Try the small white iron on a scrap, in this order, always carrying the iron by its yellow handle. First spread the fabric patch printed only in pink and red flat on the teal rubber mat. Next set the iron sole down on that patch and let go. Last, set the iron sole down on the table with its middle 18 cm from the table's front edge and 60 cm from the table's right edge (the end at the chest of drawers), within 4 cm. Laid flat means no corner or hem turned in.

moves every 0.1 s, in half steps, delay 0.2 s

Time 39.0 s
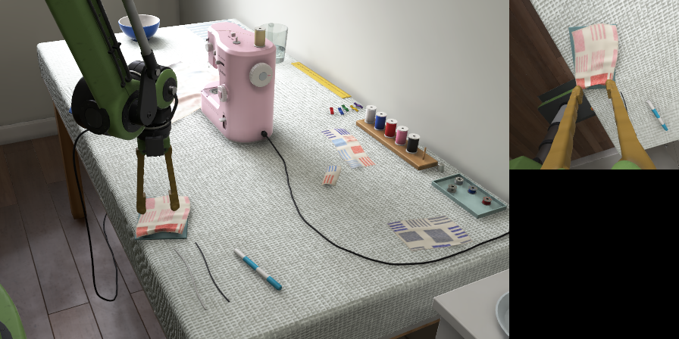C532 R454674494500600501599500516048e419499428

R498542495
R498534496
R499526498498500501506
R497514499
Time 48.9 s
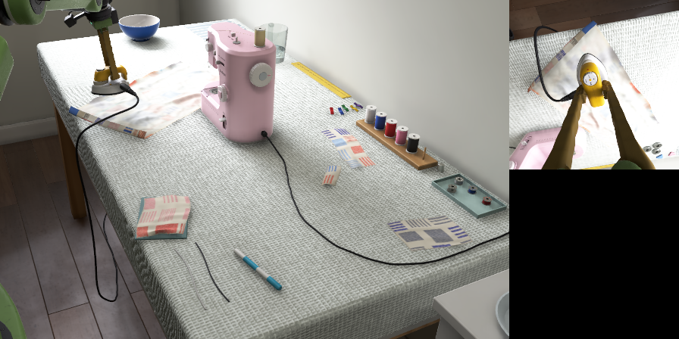C532 R404662638509599509452496588030e394565493

R507494473499506498500
R519494445499514498500
R527492424500520500500
R531494418498524501500
R531494413496526500500
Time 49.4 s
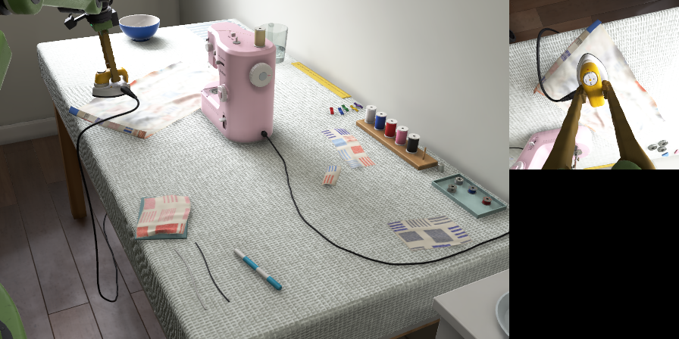C532 R407662632510599509456496590030e395557490

R530492412496526500500
R530496412497526499500
R532494411497526499500
R532494411497526499500
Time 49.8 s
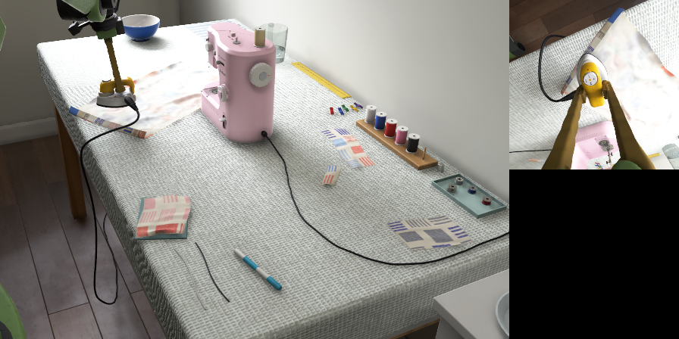C532 R414662615511599507473496596030e398541481

R531494413496526500500
R530494412496524502500
R531496413498524501500
R531496413497526499500
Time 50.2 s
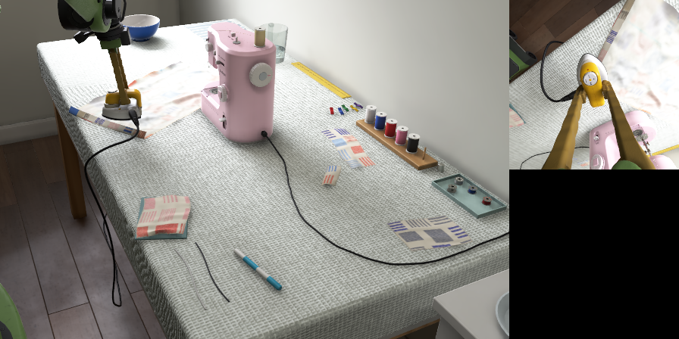C532 R421662596513599504492497600030e401529471

R529496414497526499500
R532496411497526499500
R532496411496526502500
R529496414496526502500
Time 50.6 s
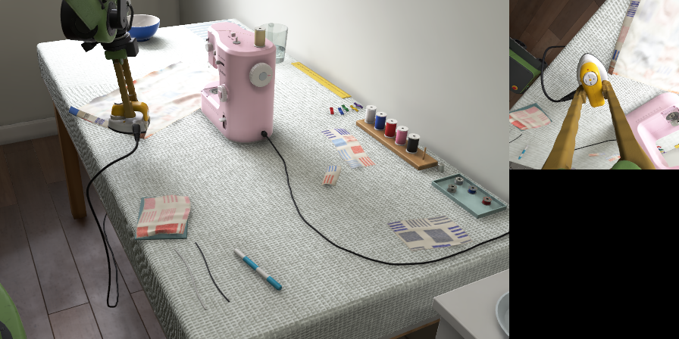C532 R429662578513599502510497599030e404520462

R531496413497526499500
R530496412497526499500
R531498413498524501500
R531498413498524501500
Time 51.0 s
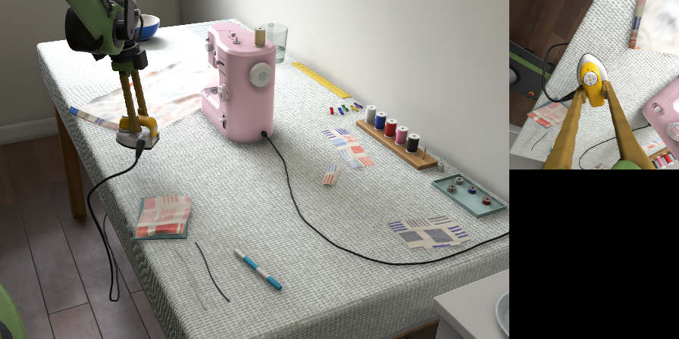C532 R437662557513599498531498595030e407511451

R530498412498526501500
R530498412496526500500
R531498413496526500500
R530498416498524501500
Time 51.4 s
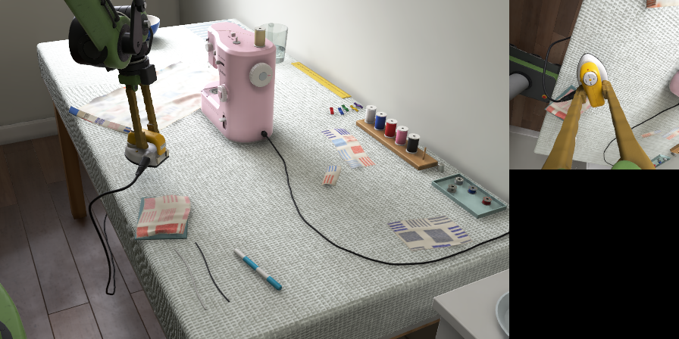C532 R445663539511599496548498587030e411506443

R529498414498524501500
R530498412498526501500
R530500416497524499500
R526510427497520499500
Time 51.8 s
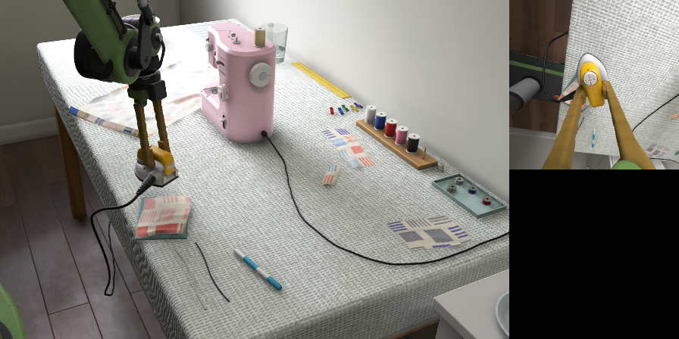C532 R451664523510599493562499579030e413503437

R518524443498516501500
R510536469498510501500
R502538490
R497534499
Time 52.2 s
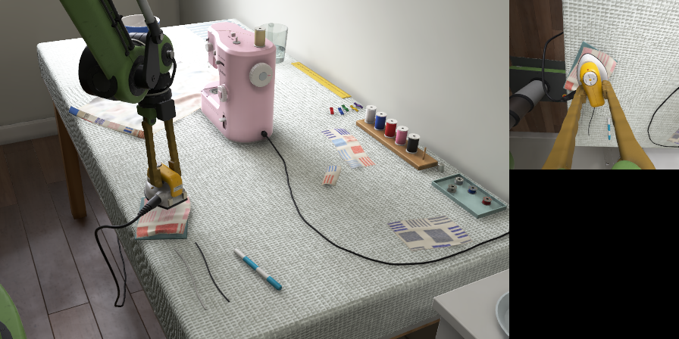C532 R457667508509599491573499568030e416501432

R497522499
R497510499
hold
hold
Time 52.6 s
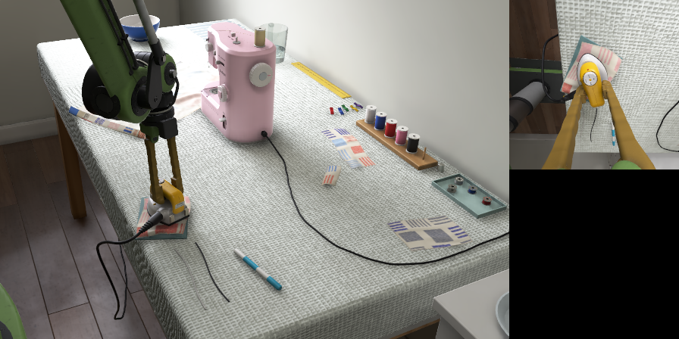C532 R458675506509599491574500567030e419505438

R498498501
hold
hold
hold
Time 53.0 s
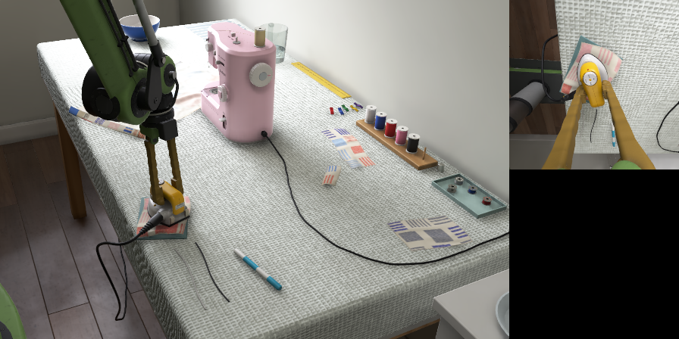C532 R458675506509599491574499567030e419505439

R497500499500500500532
hold
hold
hold
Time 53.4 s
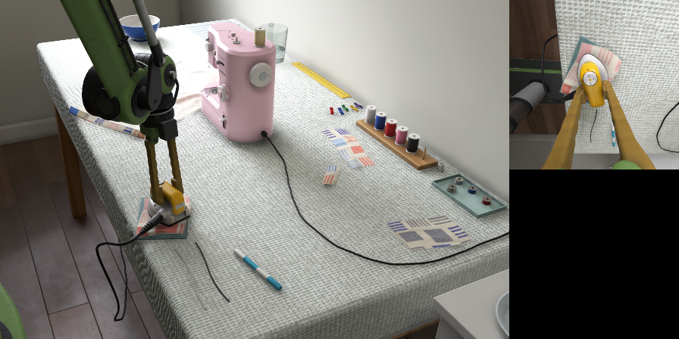C532 R458675506509599491574499567030e419505439

hold
hold
hold
hold
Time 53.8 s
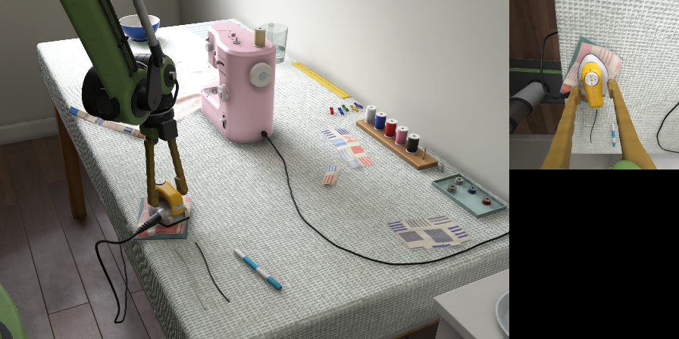C532 R458676506509599491574499567059e419505439

R498492501
R498474501
R497456499
R497446499
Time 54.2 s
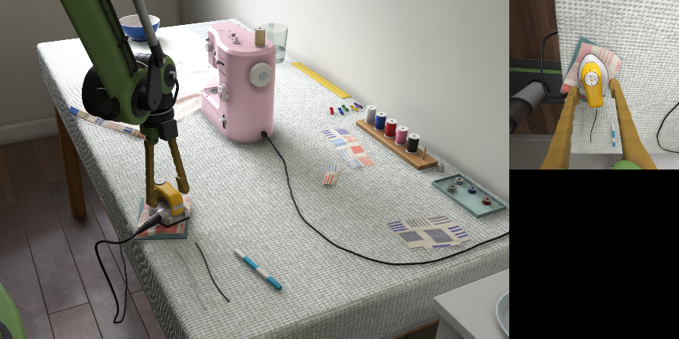C532 R458675507509599491574500567062e418504437

R497452499
R499470498500500500500
hold
hold
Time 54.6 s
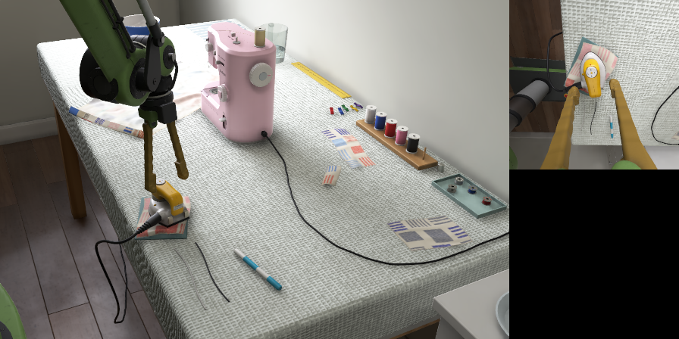C532 R458665506509599491574500567062e416500431

hold
R496512502507504506500
R495528504514508511497
R498536501514510511500
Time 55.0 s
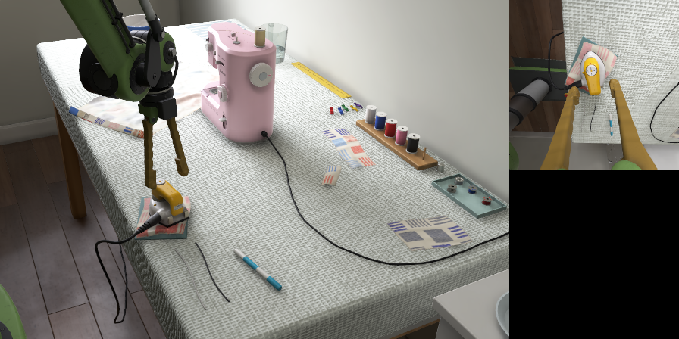C532 R458664506509599491574500567062e416499430

R496534502510506508494
R498532501
R497526499
R497516499500502500500
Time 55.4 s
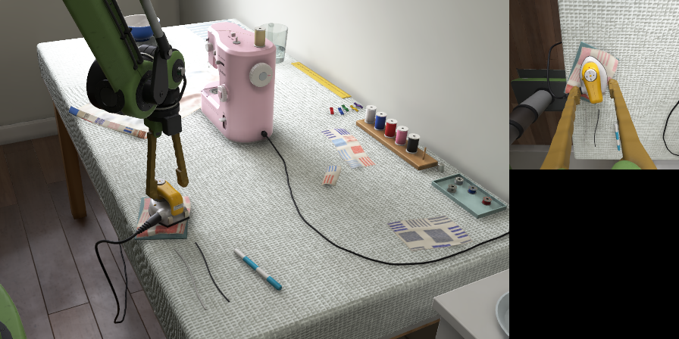C532 R458671507501600499578500563056e420502433

R497504499
hold
hold
R497498499500500500460
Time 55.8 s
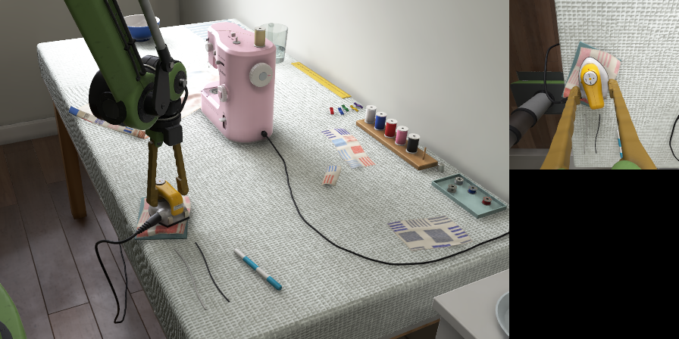C532 R458675507500600500578500562056e421504436

R497498499500500500460
R497498499500500500460
R500498500500500500460
R500498500500500500460
R497498499500500500460
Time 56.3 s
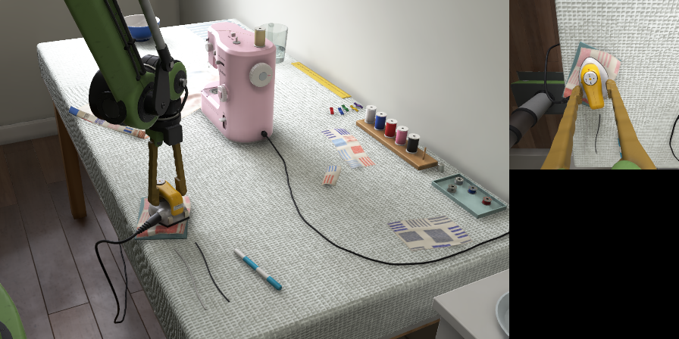C532 R457675507500600500578500562044e421504436

hold
hold
R498496501
R498486501
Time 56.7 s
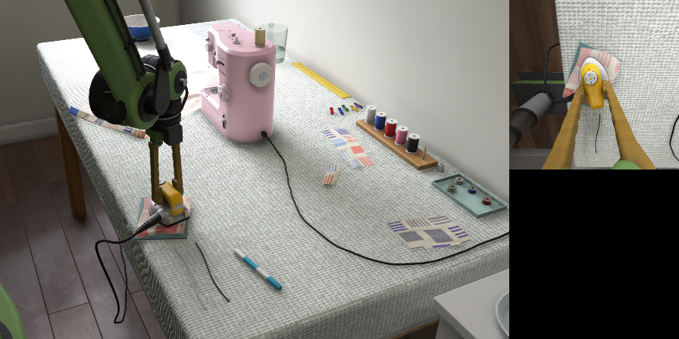C532 R457675507500600500578500562030e421504436

R498472501
R496458502
R495450504
R494450507
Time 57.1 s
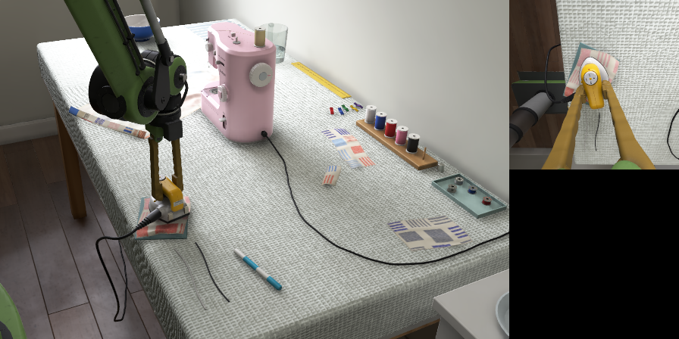C532 R457672507500600500578500562030e420503434

R494456507
R495472504
R496488502
hold
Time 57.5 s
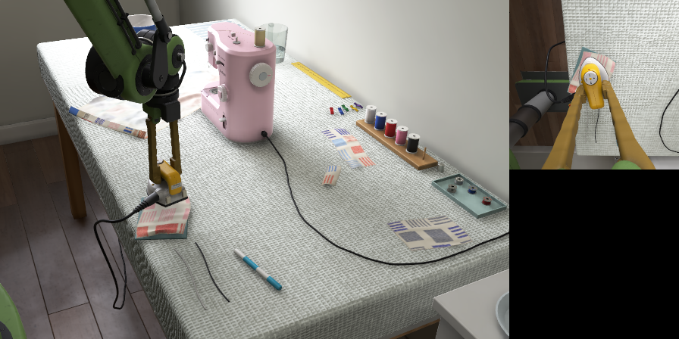C532 R457663509500600500578500562030e417498427

hold
hold
hold
hold
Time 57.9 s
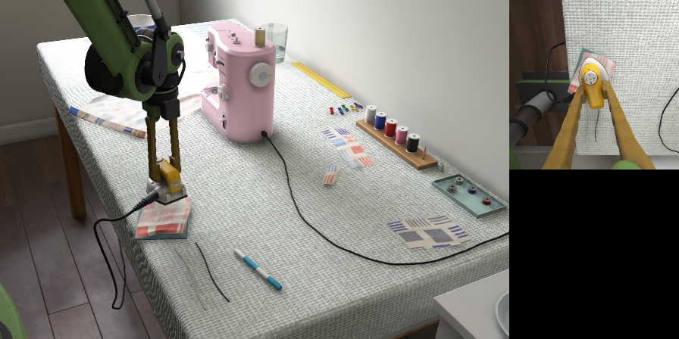C532 R457663509500600500578500562030e416498426

R494496525
R487496554501498502500
R485496577
R485496584
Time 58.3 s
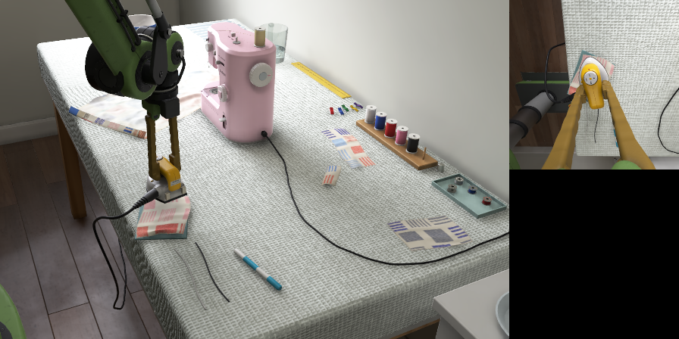C532 R455663514500600500578500562030e416499429

R487496587500498500500
R491498590
R494500588
R500500588
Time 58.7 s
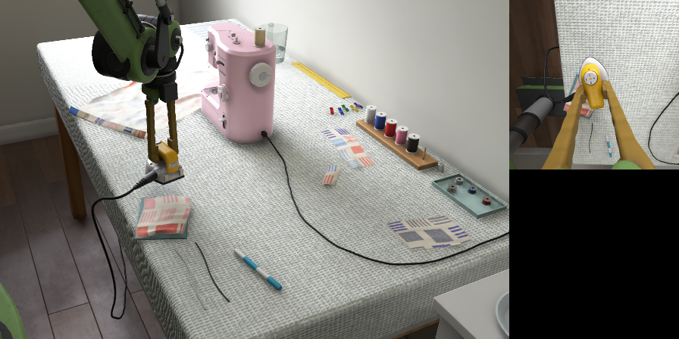C532 R453663531500600499578501563030e416503437

R509502588
R518502587503498501500
R524504586
R528508580
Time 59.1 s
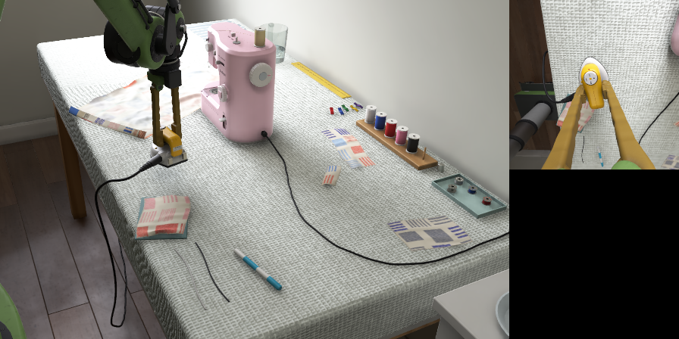C532 R454664549500600499577501563030e417510448

R525518565
R521528550
R510536526502500499500
R502540510
